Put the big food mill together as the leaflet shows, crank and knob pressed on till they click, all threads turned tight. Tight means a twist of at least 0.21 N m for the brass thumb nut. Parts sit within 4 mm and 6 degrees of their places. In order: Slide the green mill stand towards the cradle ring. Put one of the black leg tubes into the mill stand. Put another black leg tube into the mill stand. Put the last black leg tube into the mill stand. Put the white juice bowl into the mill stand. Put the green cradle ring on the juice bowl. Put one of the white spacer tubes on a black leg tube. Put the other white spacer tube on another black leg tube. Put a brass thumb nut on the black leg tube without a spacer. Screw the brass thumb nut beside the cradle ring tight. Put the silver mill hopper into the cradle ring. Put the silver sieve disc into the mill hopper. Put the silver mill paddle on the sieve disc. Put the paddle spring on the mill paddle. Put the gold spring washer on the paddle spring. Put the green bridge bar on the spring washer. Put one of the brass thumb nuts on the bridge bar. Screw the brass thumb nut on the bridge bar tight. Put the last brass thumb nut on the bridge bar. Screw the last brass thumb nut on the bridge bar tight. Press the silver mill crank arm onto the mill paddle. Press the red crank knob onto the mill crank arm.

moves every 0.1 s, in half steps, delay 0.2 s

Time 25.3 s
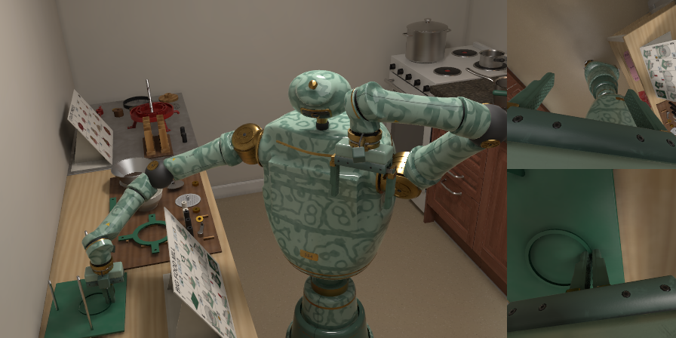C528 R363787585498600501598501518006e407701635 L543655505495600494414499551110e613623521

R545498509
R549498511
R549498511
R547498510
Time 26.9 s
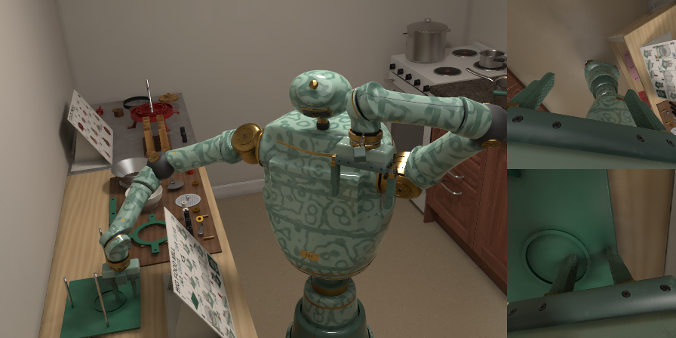C528 R375787588499600501598501519045e407698644 L544655505495600494414499551110e613623521

R501438517502504501500
R504410535504504501500
R508394550506506500500
R511384568510510501500
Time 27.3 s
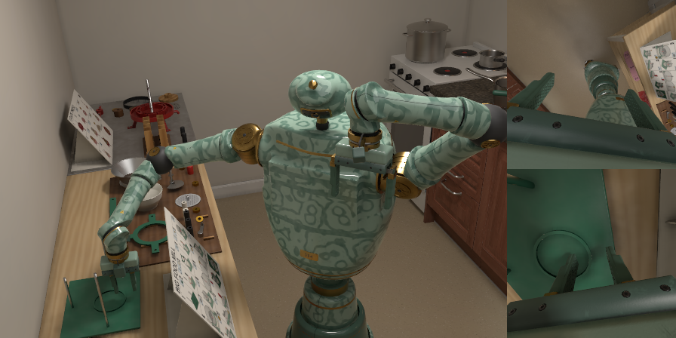C528 R375778590499600502599501517045e406695647 L543655505495600494414499551110e613623521

R517382582512514502500
R527390598515516500500
R535402611517518499500
R547420621519520499500
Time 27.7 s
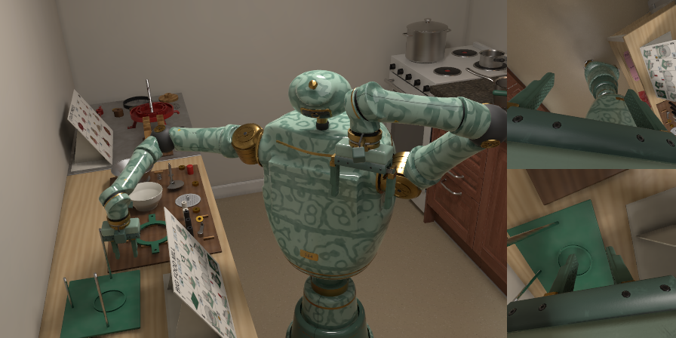C528 R378754605497600508600502509045e409683662 L543655505495600495414499551110e613623521

R558434626521522498500e559452583
R571452626522524496500e564458578
R579468620522524496500e567462568
R583492607520522496500
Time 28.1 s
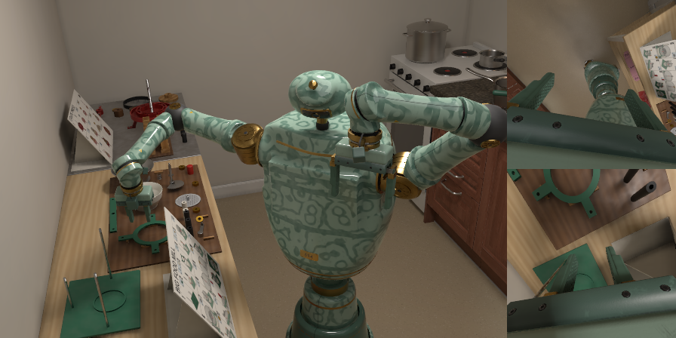C528 R388738630500598521600502494045e419671680 L543655505495600495414499551110e613623521

R585514593520520496500
R579534576518518495500
R569548563514514496500
R558556549510512495500
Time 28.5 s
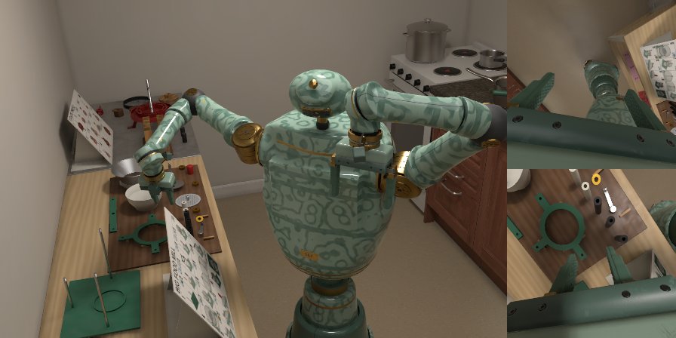C528 R406738651506594534598501479045e433664693 L543655505495600494414499551110e613623521

R547558537507510496500
R532554524505506497500e499516502
R521544513502504499500
R509524505
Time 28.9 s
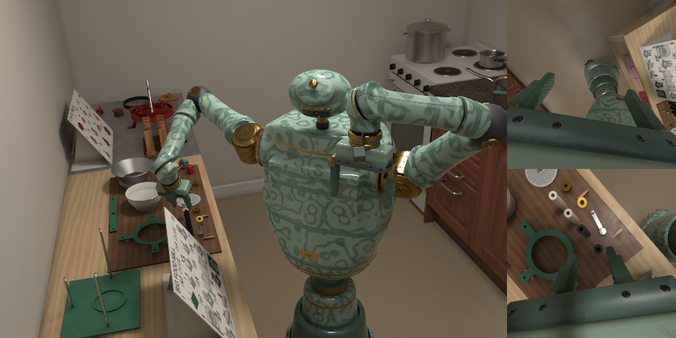C528 R417750661511591540596501472045e438663696 L543655505495600494414499551110e613623521

hold
hold
hold
R502506501500508500500
R502516501500518500500
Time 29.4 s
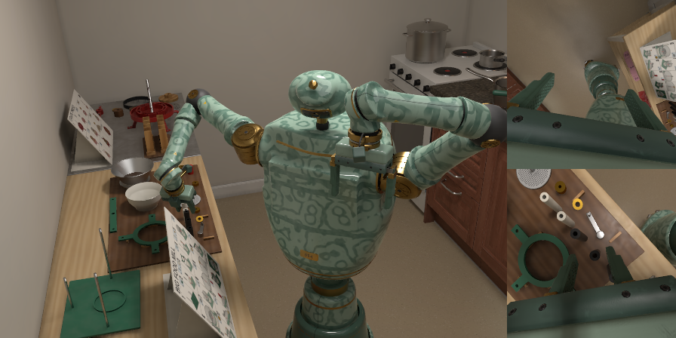C528 R419754662512591540596500470045e437665696 L543655505495600494414499551110e613623521

R502530499500528500500
R504542499500534500500
R504552501500528500500
R502554501500516500500
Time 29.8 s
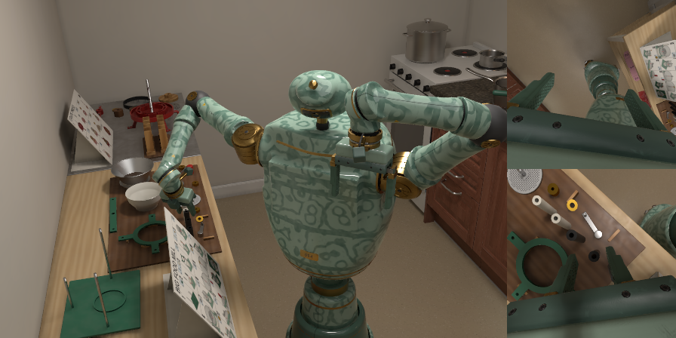C528 R419758662517591539591501459045e436667695 L543655505495600494414499551110e613623521

R501540498
R501524498500502500460
R500512500498500499460
R502504501498500499460
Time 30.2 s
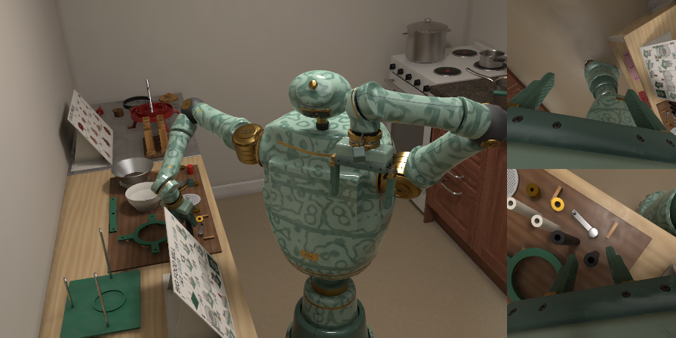C528 R420768662522590536585501447045e432672692 L543655505495600494414499551110e613623521

R502500501499500502481
R500496500
R499478502500500500500e514498510
R499456502
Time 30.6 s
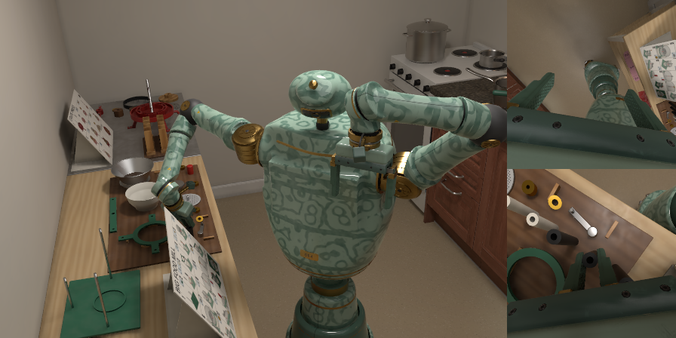C528 R420770662522591536585500447019e431673692 L543655505495600494414499551110e613623521

R502436501
R501422498500498500500
R488414490502490501500
R472412477502478499500
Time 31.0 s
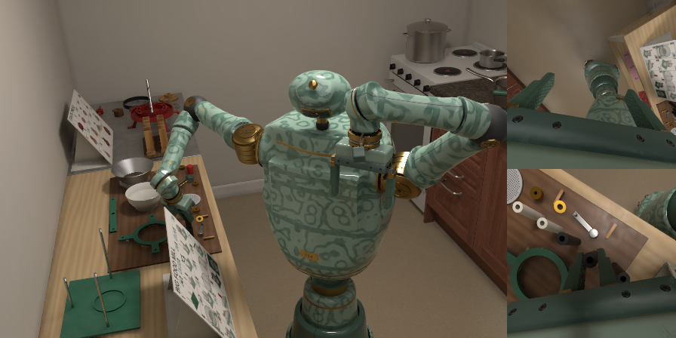C528 R420761662522591535585500447019e435670695 L543655505495600494414499551110e613623521

R446414450502456499500e466482473
R421420428500436500500e445492454
R404434410500422500500e431500439
R396448402502414501500e427510430
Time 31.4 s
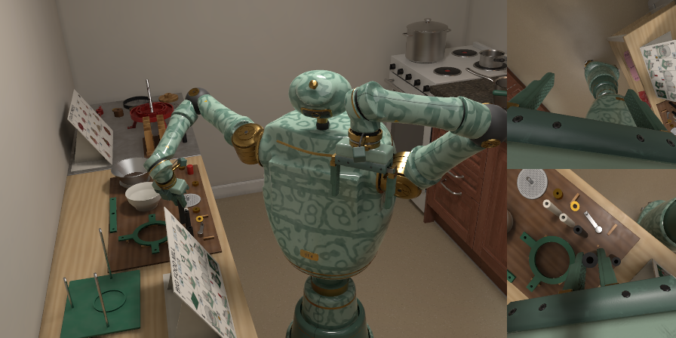C528 R414743657516591539592501462019e435664694 L543655505495600494414499551110e613623521

R392462394502410501500e430528429
R392474394500410500500
R393486392499412502500
R393496390499412502500
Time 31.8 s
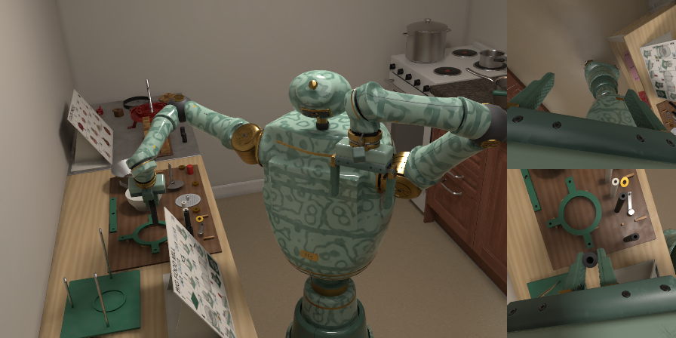C528 R392731637491590542598500520019e421666680 L543655505495600494414499551110e613623521

R392504388499410502500
R392510388499410502500
R394514387499410502500
R398516388499410502500
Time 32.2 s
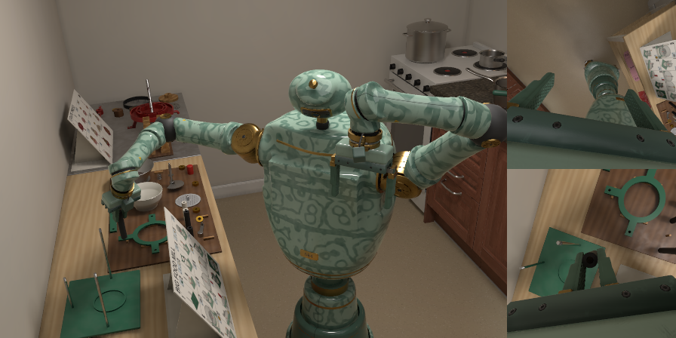C528 R370730614469590529567499574019e411678667 L543655505495600494414499551110e613623521

R405516394497416503500
R416516404497424503500
R440514428499444504500
R463512455499464504500
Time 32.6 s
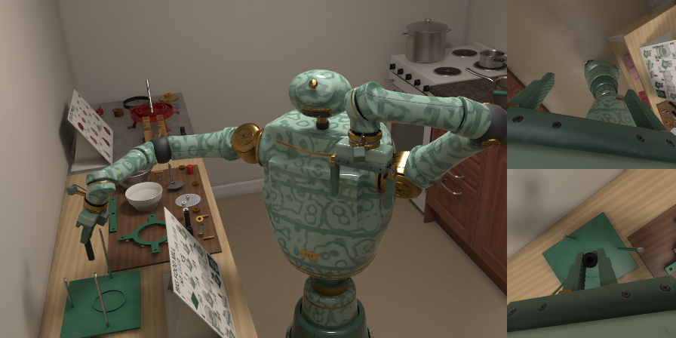C528 R349734592458591506510498599019e406689652 L543655505495600494414499551110e613623521

R484506478499482502500
R494502492
hold
hold
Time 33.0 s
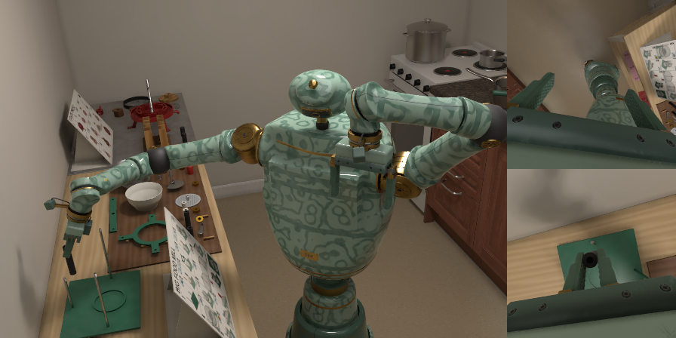C528 R339736581458590493481498598019e405693643 L543655505495600494414499551110e613623521

R496500501498500499500
R489502501
R479504502496500499500
R471504500494500500500
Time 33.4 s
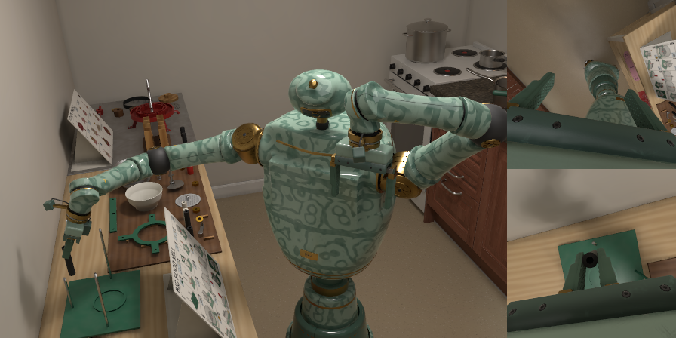C528 R339737581458590493481499598019e405693643 L543655505495600494414499551110e613623521

R473504500494500500500
R481504501
R490504499
R496506499
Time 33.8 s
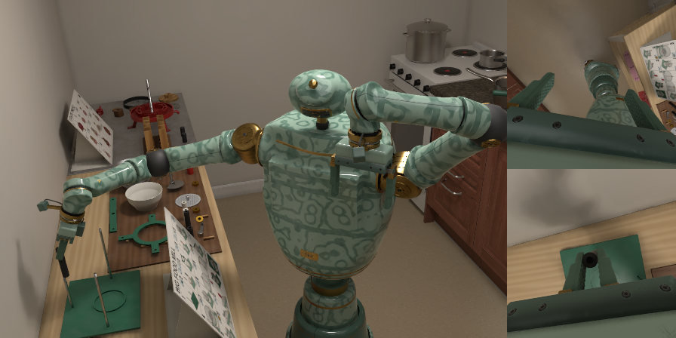C528 R334738581458590490481502598019e405694640 L543655505495600494414499551110e613623521

R500508500
R501510502
R501510504
R501512504
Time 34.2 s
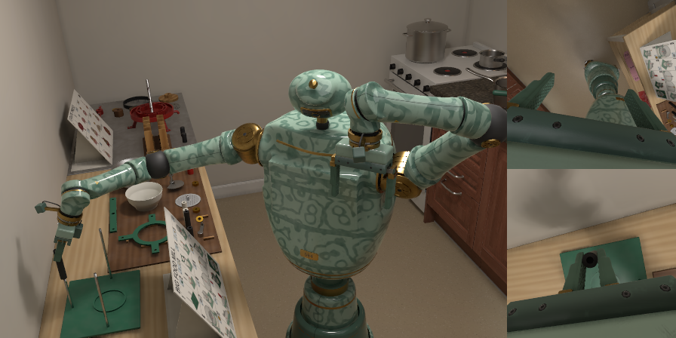C528 R332739581458590490481502598019e405695639 L543655505495600494414499551110e613623521

R499510504
R499510504
R499512504
R499510504
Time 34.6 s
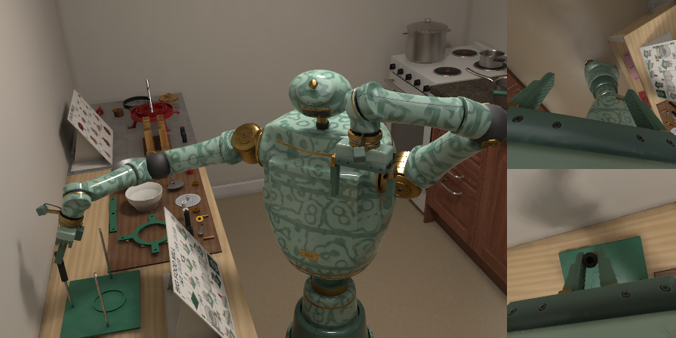C528 R332742581458590489481503598019e405696639 L543655505495600494414499551110e613623521

R499506504
hold
hold
hold
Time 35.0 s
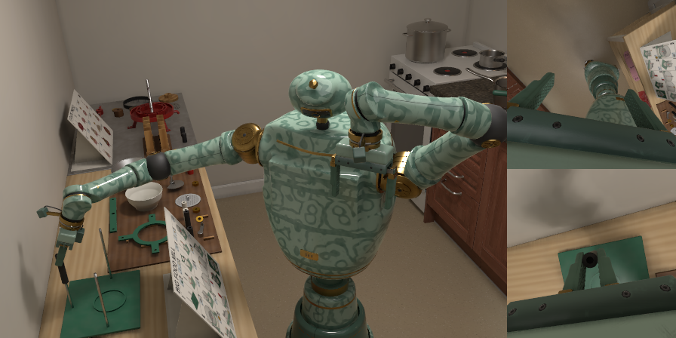C528 R332744581458590488481504598019e406696639 L543655505495600494414499551110e613623521

R501508498506500502500
R500518494510500503500
R499528496
R501536498
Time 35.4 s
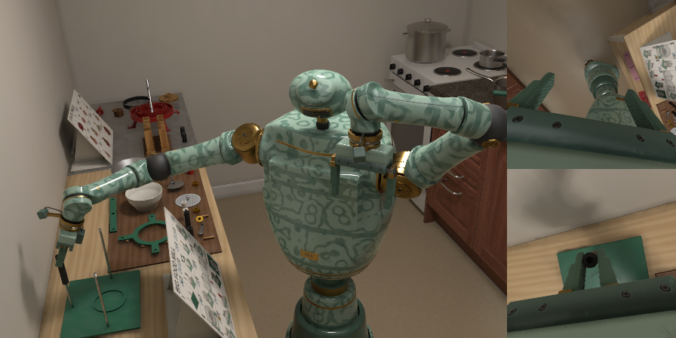C528 R332745581458590491480501598019e406697639 L543655505495600494414499551110e613623521

R500558500
R500578500502500501500
R500580500
R500570500
